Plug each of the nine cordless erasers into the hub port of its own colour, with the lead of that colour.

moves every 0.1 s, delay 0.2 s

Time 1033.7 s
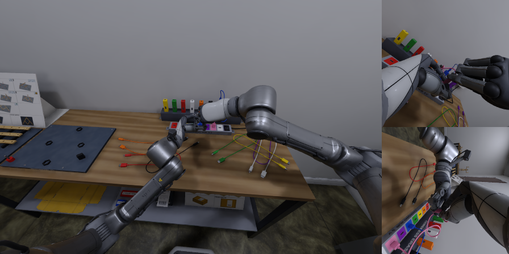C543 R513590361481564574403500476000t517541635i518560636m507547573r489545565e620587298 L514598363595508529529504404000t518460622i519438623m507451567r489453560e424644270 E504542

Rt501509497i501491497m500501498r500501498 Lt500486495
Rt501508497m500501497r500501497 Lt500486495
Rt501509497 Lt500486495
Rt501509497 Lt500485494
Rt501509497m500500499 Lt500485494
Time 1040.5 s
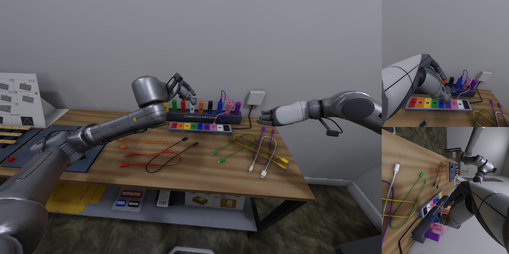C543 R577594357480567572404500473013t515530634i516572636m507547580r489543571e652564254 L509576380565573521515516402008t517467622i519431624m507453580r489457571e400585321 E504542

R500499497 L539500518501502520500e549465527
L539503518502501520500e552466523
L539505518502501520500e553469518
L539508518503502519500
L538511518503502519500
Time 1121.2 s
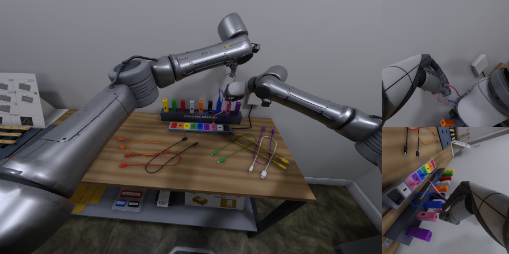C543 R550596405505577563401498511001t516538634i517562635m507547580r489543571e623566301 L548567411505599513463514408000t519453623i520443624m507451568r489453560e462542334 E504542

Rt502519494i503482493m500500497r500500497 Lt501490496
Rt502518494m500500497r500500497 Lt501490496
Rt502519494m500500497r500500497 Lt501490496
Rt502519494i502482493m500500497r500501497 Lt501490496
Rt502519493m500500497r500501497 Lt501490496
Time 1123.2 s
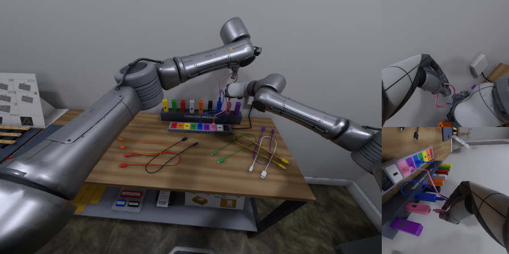C543 R551595412506559580401496510000t517539635i517561636m507549568r489546560e623574299 L551569412505599513463514408000t519453623i520443624m507451568r489453560e466543333 E504542

R499498499t502519493 Lt501490496
Rt502519493 Lt501490496
Rt502519493 Lt501490496
Rt502519493 Lt501490496
Rt502519493 L498499497t501490496
Rt502519493 Lt501490496
Rt502519493 L498499498t501490496
Rt502519493 Lt501490496
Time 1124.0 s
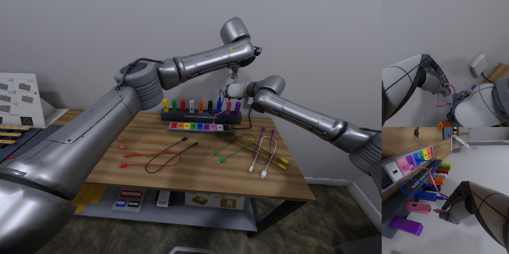C543 R551595412506558581401497510000t517539635i517561636m507549568r489546560e623574299 L551569412505599513463514408000t519453623i520443624m507451568r489453560e465543333 E504542

Rt502519493 Lt501490496
Rt502519493 Lt501490496
Rt502519493 Lt501490496
Rt502519493 Lt501490496
R500500498t502519493 Lt501490496
R501502497t502519493 Lt501490496
R502503497t502519493 Lt501490496
R500503498t502519493 Lt501490496
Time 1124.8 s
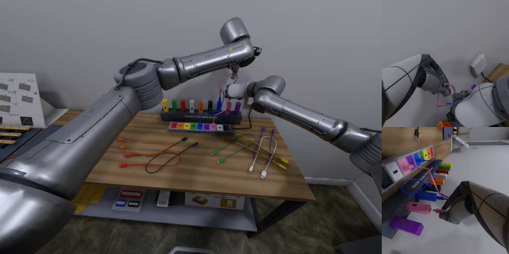C543 R551596411506558581401497510000t517539635i517561636m507549568r489546560e623574299 L551570412505599513463514408000t519453623i520443624m507451568r489453560e465543333 E504542

R499503498t502519493 Lt501490496
R499503499t502519493 Lt501490496
R499503499t502519493 Lt501490496
R499504499t502519493 Lt501490496
R499504498t502519493 Lt501490496
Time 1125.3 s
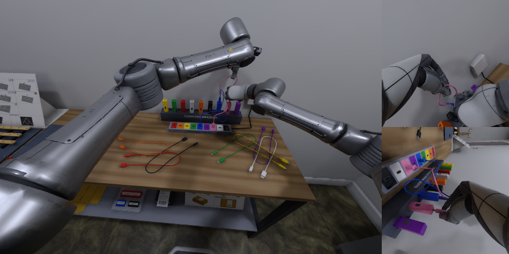C543 R552597411506558581401496510000t517539635i517561636m507549568r489546560e624575298 L551570412505599513463514408000t519453623i520443624m507451568r489453560e465543333 E504542

R499503499499500500500t502519493 Lt501490496
Rt502519493 Lt501490496
Rt502519493 Lt501490496
Rt502519493 Lt501490496
Rt502519493 Lt501490496
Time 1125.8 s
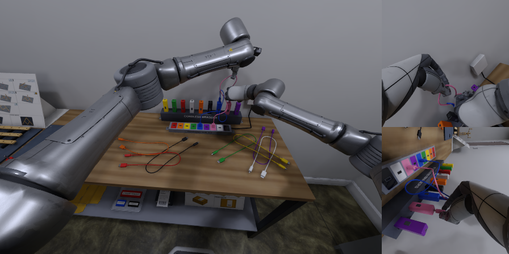C543 R552598412506558581401496510000t517539635i517561636m507549568r489546560e624576299 L551569412505599513463514408000t519453623i520443624m507451568r489453560e465543333 E504542

Rt502519493 Lt501490496
Rt502519493 Lt501490496
Rt502519493 Lt501490496
Rt502519493 Lt501490496
Rt502519493 Lt501490496
Rt502519493 Lt501490496
Rt502519493 Lt501490496
Rt502519493 Lt501490496
Rt502519493 Lt501490496
Rt502519493 Lt501490496
Rt502519493 Lt501490496
Rt502519493 Lt501490496
R499499499500500500500t502519493 Lt501490496
Rt502519493 Lt501490496
Rt502519493 Lt501490496
Rt502519493 Lt501490496
R499499499t502519493 Lt501490496
Rt502519493 Lt501490496
R499499499t502519493 Lt501490496
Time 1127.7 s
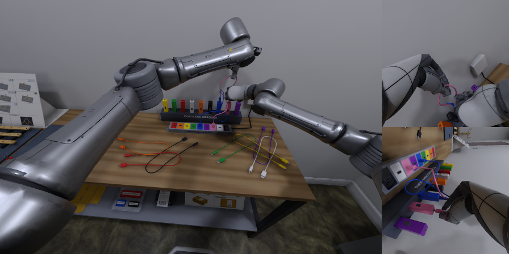C543 R552598411506558581401496510000t517539635i517561636m507549568r489546560e624575298 L551569412505599513463514408000t519453623i520443624m507451568r489453560e465543333 E504542

Rt502519493 Lt501490496
Rt502519493 Lt501490496
Rt502516495i503484494m500500502r500500501 Lt501490496
Rt500506497i501494497m500500504r500499505 Lt501490496
Rt500497499i500503499m500500507r500497508 Lt501490496
Rt499495500i499505500m500499509r500499506 Lt501490496
Ri499505500r500499506 Lt501490496
Rm500499504 Lt501490496
Ri500501500m500500502 Lt501490496
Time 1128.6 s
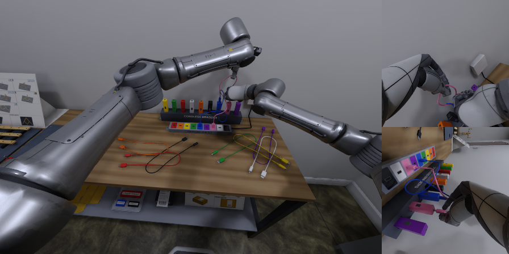C543 R552598411506558581401496510006t516535634i517566636m507547578r489544569e624575298 L551570412505599513463514408000t519453623i520443624m507451568r489453560e465543333 E504542

R499499498m500500502 Lt501490496
Lt501490496
R499498500 Lt501490496
R499497501 Lt501490496
Lt501490496
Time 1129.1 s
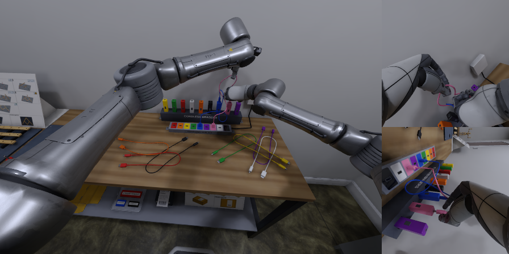C543 R552598412506558581401496510007t516534635i517567636m507547580r489544571e624575298 L551569412505599513463514408000t519453623i520443624m507451568r489453560e465543333 E504542

Lt501490496
Lt501490496
Lt501490496
Lt501490496
Lt501490496
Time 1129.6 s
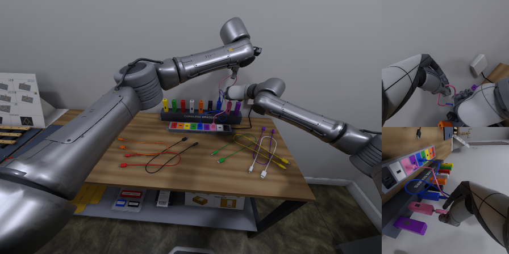C543 R552597412506558581401496510007t516534635i517567636m507547580r489544571e623575298 L551570412505599513463514408000t519453623i520443624m507451568r489453560e465543333 E504542

Lt501490496
Lt501490496
Lt501490496
Lt501490496
Lt501490496
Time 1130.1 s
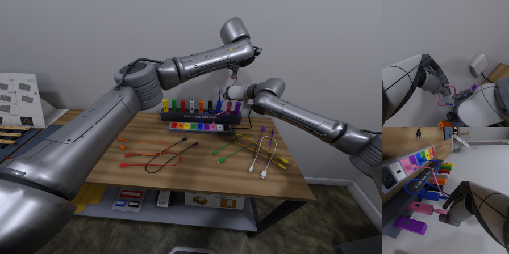C543 R552597412506558581401496510007t516534635i517567636m507547580r489544571e623575298 L551570412505599513463514408000t519453623i520443624m507451568r489453560e465543333 E504542

Lt501490496
Lt501490496
Lt501490496
Lt501490496
Lt501490496
Lt501490496
Lt501490496
Lt501490496
Lt501490496
Lt501490496
Lt501490496
Lt501490496
Lt501490496
Lt501490496
Lt501490496
Lt501490496
Lt501490496
Lt501490496
Lt501490496
Lt501490496
Lt501490496
Lt501490496
Lt501490496
Lt501490496
Lt501490496
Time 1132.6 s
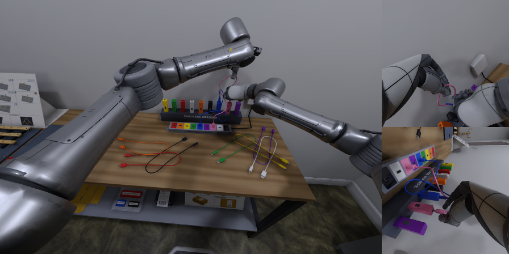C543 R552597412506558581401496510007t516534635i517567636m507547580r489544571e623575298 L551570412505599513463514408000t519453623i520443624m507451568r489453560e465543333 E504542

Lt501490496
Lt501490496
Lt501490496
Lt501490496
Lt501490496
Lt501490496
Lt501490496
Lt501490496
Lt501490496
R498497500 Lt501490496
R498494501 L499501498t501490496
R497492502 Lt501490496
R497493502 L498502499t501490496
R497495501 Lt501490496
Lt501490496
L499499498t501490496
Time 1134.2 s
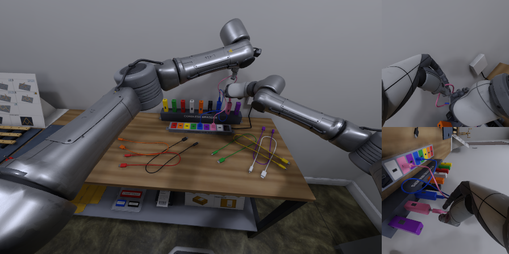C543 R551595413506558581401496510007t516534635i517567636m507547580r489544571e623573300 L551571412505599513463514408000t519453623i520443624m507451568r489453560e465543333 E504542

Lt501490496
Lt501490496
Lt501490496
Lt501490496
Lt501490496
Lt501490496
Lt501490496
Lt501490496
Lt501490496
Lt501490496
Lt501490496
Lt501490496
Lt501490496
Lt501490496
Lt501490496
Lt501490496
Lt501490496
Lt501490496
Lt501490496
Lt501490496
Lt501490496
Lt501490496
Lt501490496
Lt501490496
Lt501490496
Lt501490496
Lt501490496
Lt501490496
Lt501490496
Lt501490496
Lt501490496
Lt501490496
Lt501490496
Lt501490496
Lt501490496
Lt501490496
Lt501490496
Lt501490496
Lt501490496
Lt501490496
Lt501490496
Lt501490496
Lt501490496
Lt501490496
Lt501490496
Lt501490496
Lt501490496
Lt501490496
Lt501490496
Lt501490496
Lt501490496
Lt501490496
Lt501490496
Lt501490496
Lt501490496
Lt501490496
Lt501490496
Lt501490496
Lt501490496
Lt501490496
Lt501490496
Lt501490496
Lt501490496
Lt501490496
Lt501490496
Lt501490496
Lt501490496
Lt501490496
Lt501490496
Lt501490496
Lt501490496
Lt501490496
Lt501490496
Lt501490496
R499499500 Lt501490496
R499500503 Lt501490496
R498500504 Lt501490496
Lt501490496
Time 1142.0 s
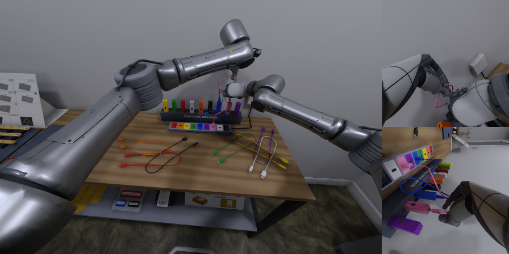C543 R551595414506558581401496510007t516534635i517567636m507547580r489544571e622573300 L551571412505599513463514408000t519453623i520443624m507451568r489453560e465543333 E504542

Lt501490496
Lt501490496
Lt501490496
Lt501490496
Lt501490496
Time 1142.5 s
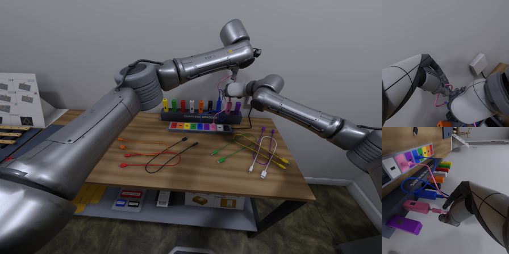C543 R551595415506558581401496510007t516534635i517567636m507547580r489544571e622573301 L551571412505599513463514408000t519453623i520443624m507451568r489453560e465543333 E504542

Lt501490496
Lt501490496
Lt501490496
Lt501490496
Lt501490496
Lt501490496
Lt501490496
Lt501490496
Lt501490496
Lt501490496
Lt501490496
Lt501490496
Lt501490496
Lt501490496
Lt501490496
Lt501490496
Lt501490496
Lt501490496
Lt501490496
Lt501490496
Rt500502500i500499500 Lt501490496
Rt501506500i500495500 Lt501490496
R500498499t501506500 Lt501490496
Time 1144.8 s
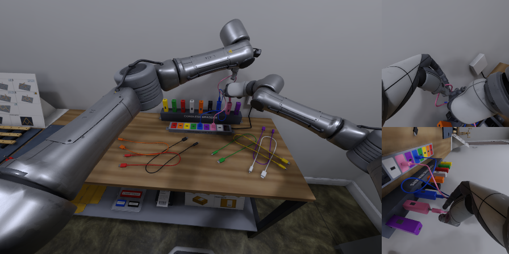C543 R551595415506558581401496510007t516534635i517567636m507547580r489544571e622573301 L551571412505599513463514408000t519453623i520443624m507451568r489453560e465543333 E504542

Rt501506500i501494500 Lt501490496
Rt501506500i501494500 Lt501490496
Rt501505500i501494500 Lt501490496
Rt501505498i501495498 Lt501490496
Rt502511496i502488496m500500497r500500498 Lt501490496
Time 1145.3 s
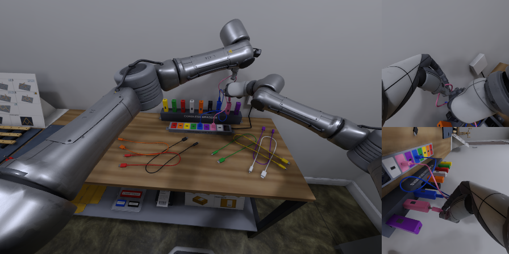C543 R551595415506558581401496510000t517541636i517560637m507547580r489544571e622573301 L551571412505599513463514408000t519453623i520443624m507451568r489453560e465543333 E504542

Rt502514496i502486496r500500497 Lt501490496
Rt502513496m500500496r500500497 Lt501490496
Rt501512497i501489497m500500497r500500497 Lt501490496
Rt502513496m500500497r500500497 Lt501490496
Rt502513496m500500497r500500497 Lt501490496
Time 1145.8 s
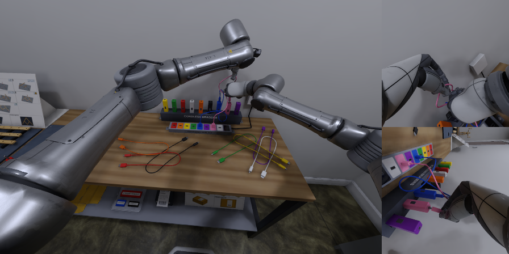C543 R551595415506558581401496510000t517541635i518558636m507547576r489544567e622573301 L551571412505599513463514408000t519453623i520443624m507451568r489453560e465543333 E504542

Rt502513496i502489496m500500497r500501497 Lt501490496
Lt501490496
Rt502513496m500500497r500501498 Lt501490496
Lt501490496
Rt502515496i502489497m500501497r500501498 Lt501490496
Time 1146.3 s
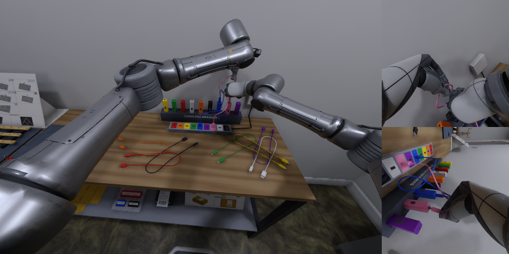C543 R551595415506558581401496510000t517540636i518557636m507547571r489545563e622573301 L551571412505599513463514408000t519453623i520443624m507451568r489453560e465543333 E504542

Lt501490496
Lt501490496
Lt501490496
Lt501490496
Lt501490496
Lt501490496
Lt501490496
R499499497502500500500 Lt501490496
R499499495504500501500 Lt501490496
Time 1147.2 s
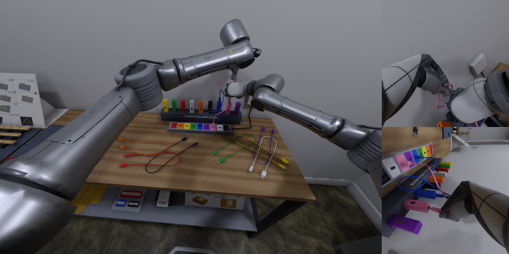C543 R551595415506558581401496510000t517542636i518559637m507548569r489546561e622573301 L551571412505599513463514408000t519453623i520443624m507451568r489453560e465543333 E504542

R500500493506500501500 Lt501490496
R501500493506500501500t502514496r500501500 Lt501490496
R500500493507500501500t502516495i502486495 Lt501490496
R500501494506500501500t502517494i502484494m500500499r500501499 Lt501490496
R500501495505500501500t502519494i502482494 Lt501490496
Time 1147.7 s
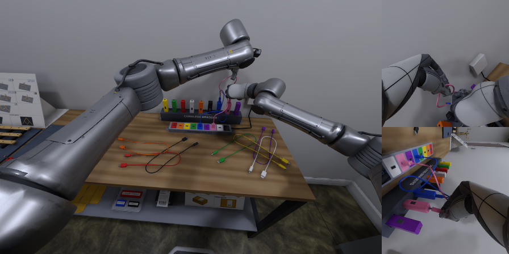C543 R552595413505552585401494510000t517542636i518559637m507548569r489546561e624579297 L551571412505599513463514408000t519453623i520443624m507451568r489453560e465543333 E504542

R500501496504500501500t502520493i503480493 Lt501490496
R499501497t503522492i504478492 Lt501490496
R499502498t503523491i504478491 Lt501490496
R499503499t503523491 Lt501490496
Rt503523491 Lt501490496
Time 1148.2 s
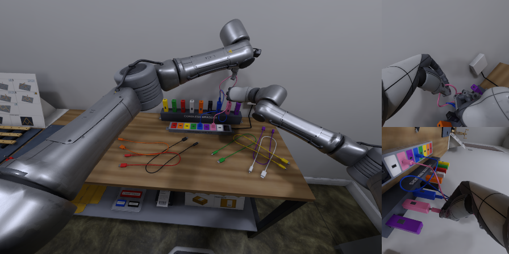C543 R552595411504546589401492509000t517542636i517558636m507548568r489547560e624584294 L551571412505599513463514408000t519453623i520443624m507451568r489453560e465543333 E504542

R499503500t503522492 Lt501490496
Rt503522492 Lt501490496
Rt503522492 Lt501490496
Rt503522492 Lt501490496
Rt503522492 Lt501490496
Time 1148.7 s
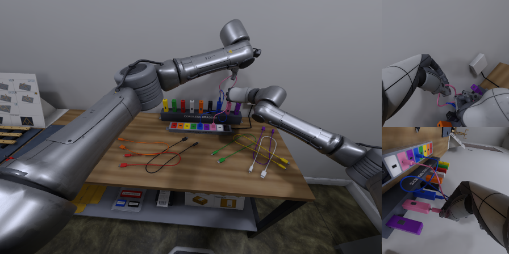C543 R552595411504546589401492509000t517543635i518559637m507548568r489547560e624584295 L551571412505599513463514408000t519453623i520443624m507451568r489453560e465543334 E504542

Rt503522492 Lt501490496
Rt503522492 Lt501490496
Rt503522492 Lt501490496
Rt503522492 Lt501490496
Rt503522492 Lt501490496
Rt503522492 Lt501490496
Rt503522492 Lt501490496
Rt503522492 Lt501490496
Rt503522492 Lt501490496
Rt503522492 Lt501490496
Rt503522492 Lt501490496
Rt503522492 Lt501490496
Rt503522492 Lt501490496
Rt503522492 Lt501490496
Rt503522492 Lt501490496
Rt503522492 Lt501490496
Rt503522492 Lt501490496
Rt503522492 Lt501490496
Rt503522492 Lt501490496
Rt503522492 Lt501490496
Rt503522492 Lt501490496
Rt503522492 Lt501490496
R500503499t503526489i505473488 Lt501490496
R500505500t503527489i505472488 Lt501490496
R501506500t503528489 Lt501490496
R500507500t503527489 Lt501490496
R501508500t503528489 Lt501490496
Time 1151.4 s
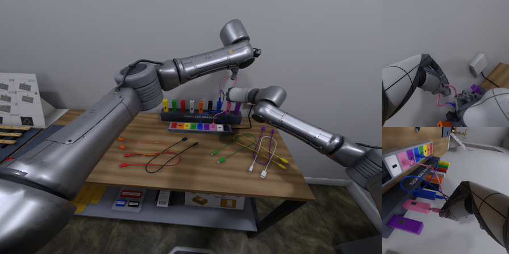C543 R552596411504545589401492509000t517543636i517559637m507548568r489547560e624584295 L551570412505599513463514408000t519453623i520443624m507451568r489453560e465544334 E504542

R500509500t503528489 Lt501490496
R501510500t503528489 Lt501490496
Rt503527489 Lt501490496
R500509501t503527489 Lt501490496
Rt503527489 Lt501490496
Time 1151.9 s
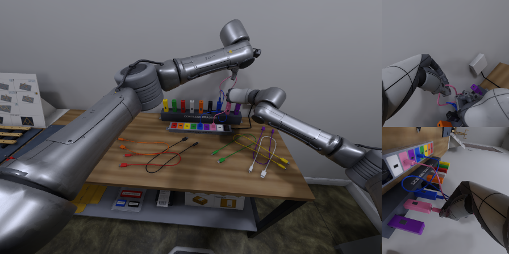C543 R552596412504545589401491509000t517544636i517559637m507548568r489547560e624585295 L551570413505599513463514408000t519453623i520443624m507451568r489453560e466544334 E504542

Rt503527489 Lt501490496
Rt503527489 Lt501490496
Rt503527489 Lt501490496
Rt503527489 Lt501490496
Rt503527489 Lt501490496
Rt503527489 Lt501490496
Rt503527489 Lt501490496
Rt503527489 Lt501490496
Rt503527489 Lt501490496
Rt503527489 Lt501490496
Rt503527489 Lt501490496
Rt503527489 Lt501490496
Rt503527489 Lt501490496
Rt503527489 Lt501490496
Rt503527489 Lt501490496
Rt503527489 Lt501490496
Rt503527489 Lt501490496
Rt503527489 Lt501490496
Rt503527489 Lt501490496
Rt503527489 Lt501490496
Rt503527489 Lt501490496
Rt503527489 Lt501490496
Rt503527489 Lt501490496
Rt503527489 Lt501490496
Rt503527489 Lt501490496
Rt503527489 Lt501490496
R500509500t503527489 Lt501490496
R500510500t503527489 Lt501490496
R500511500t503527489 Lt501490496
R500512501t503527489 Lt501490496
R500513501t503527489 Lt501490496
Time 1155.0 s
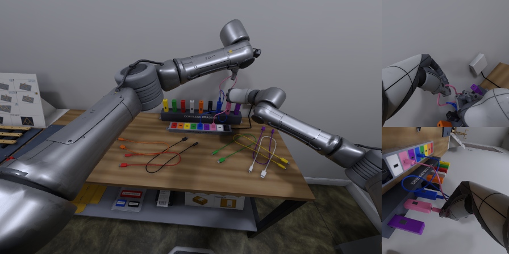C543 R552597412504545589401491509000t517543636i517559637m507548568r489547560e624585295 L551570413505599513463514408000t519453623i520443624m507451568r489453560e466544334 E504542

R500514501t503527489 Lt501490496
Rt503527489 Lt501490496
R500511500t503527489 Lt501490496
Rt503527489 Lt501490495
Rt503527489 Lt501490495
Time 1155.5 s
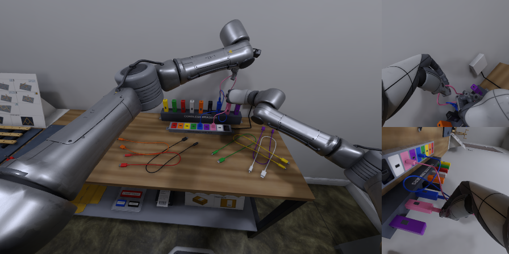C543 R552598412504545589401491509000t517543636i517559637m507548568r489547560e624586295 L551570413505599513463514408000t519453623i520443624m507451568r489453560e466544334 E504542

Rt503527489 Lt501490496
Rt503527489 Lt501490496
Rt503527489 Lt501490496
Rt503527489 Lt501490496
Rt503527489 Lt501490496
Rt503527489 Lt501490496
Rt503527489 Lt501490496
R500510501t503526489i505473488 Lt501490496
R500507501t501515494i503484494m500499504r500498503 Lt501490496
R499504500t499497498i500502498m500499506r500497507 Lt501489496
R499500499t498487499i499512499m500498509r500500508 Lt501489496
